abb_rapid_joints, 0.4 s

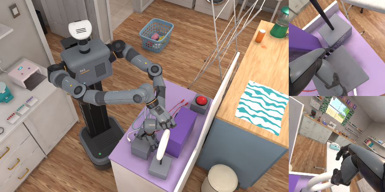R joints 100 14 -49 37 -131 68 -140, 738 129 1331, 22 11 -97, 97 6 23, 16, tips 17 24 108, 26 69 109, 6 44 75, -13 40 67. L joints 74 40 -87 60 -88 69 -114, 587 87 954, -50 -31 -81, -69 -43 59, 96, tips 17 35 108, 32 -128 108, 6 -129 109, -20 -129 106. Torso joints 783. Base. Camera 1238 -350 2421, -52 35 -78, 55 83 1
T_ROB_R: MoveAbsJ [100.2,13.9,-48.6,37.2,-130.9,68.3,-139.6], vmax, fine, tool0;
T_ROB_R: g_MoveTo 15.7;
T_ROB_R: Set_thumb [17.4,24.1,107.7];
T_ROB_R: Set_index [25.9,68.6,109.0];
T_ROB_R: Set_middle [5.6,44.0,75.1];
T_ROB_R: Set_ring [-13.1,40.5,67.0];
T_ROB_L: MoveAbsJ [73.9,40.0,-87.4,60.3,-87.8,69.2,-113.7], vmax, fine, tool0;
T_ROB_L: g_MoveTo 96.0;
T_ROB_L: Set_thumb [16.6,34.9,107.6];
T_ROB_L: Set_index [31.6,-127.9,107.9];
T_ROB_L: Set_middle [5.6,-129.4,109.3];
T_ROB_L: Set_ring [-20.3,-128.8,105.7];
Set_torso [783.1];
Set_base [0.0,0.0,0.0];

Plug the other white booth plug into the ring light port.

T_ROB_R: MoveAbsJ [100.2,14.0,-48.6,37.4,-130.9,68.4,-139.5], vmax, fine, tool0;
T_ROB_R: g_MoveTo 16.0;
T_ROB_R: Set_thumb [17.2,24.6,107.8];
T_ROB_R: Set_index [25.9,68.7,109.1];
T_ROB_R: Set_middle [5.6,44.0,75.4];
T_ROB_R: Set_ring [-13.1,40.5,67.4];
T_ROB_L: MoveAbsJ [73.7,40.5,-87.9,63.3,-88.8,68.4,-111.0], vmax, fine, tool0;
T_ROB_L: Set_thumb [16.7,34.8,108.2];
T_ROB_L: Set_index [31.8,-128.5,107.1];
T_ROB_L: Set_middle [5.6,-129.0,108.6];
T_ROB_L: Set_ring [-20.3,-128.5,106.1];
Set_base [-0.2,0.0,0.0];
